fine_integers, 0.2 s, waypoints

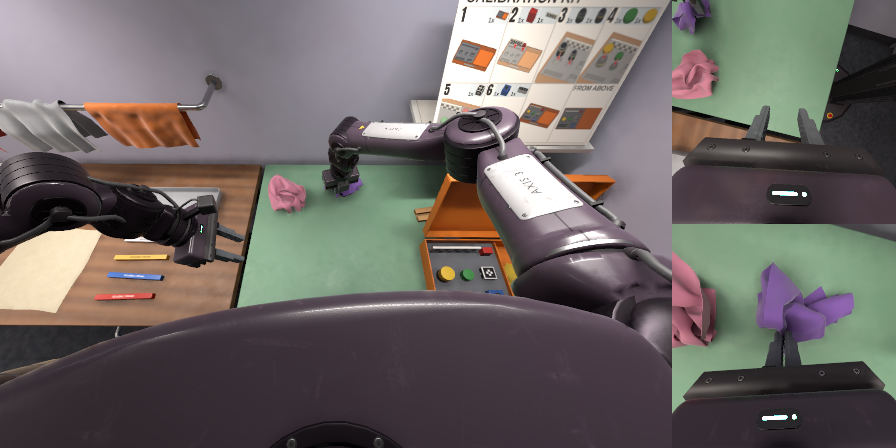R 606 -63 55, 20 4 -98, 20 -98 0, 3. L 331 198 237, 3 -43 -90, -100 -7 0, 40. Base. Head -6 62. Camera 120 -4 712, 47 -5 -88, -10 -99 0
60566,-6268,5457,-30863,-3113,-3119,257,33086,19795,23750,20468,-19112,4696,4005,0,0,0,-1006,10790

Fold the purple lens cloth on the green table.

60519,-6197,5705,-30845,-3047,-3062,430,33072,19784,23730,20466,-19117,4703,4005,-9,16,10,-1006,10787
